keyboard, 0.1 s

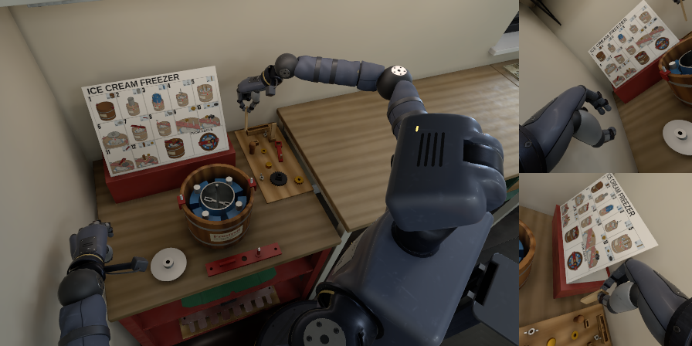R 2 768 893, -6 100 2, -95 -6 29, 0, tips 15 38 124, 16 54 125, 7 45 63, -10 43 56, -22 42 51. L -322 767 371, -11 94 32, 31 34 -89, 32, tips 14 -24 124, 24 -70 125, 6 -71 125, -10 -40 66, -21 -39 60. Base. Camera 1063, 5 78 62, 100 -6 0

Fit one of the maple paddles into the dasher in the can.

R> a4 r4 s11 q4 L> x1
